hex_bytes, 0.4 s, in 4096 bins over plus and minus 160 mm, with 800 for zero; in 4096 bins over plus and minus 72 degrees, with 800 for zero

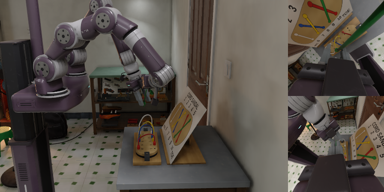R 20 267 1104, -20 39 90, 98 0 22, 5. L -1 369 1205, 34 94 4, -74 29 -61, 34. Base. Camera 1433, 0 27 96, 100 1 0

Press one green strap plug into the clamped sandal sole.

800800800800800800FFF81F81782F7ED7FF7F6A23800800800
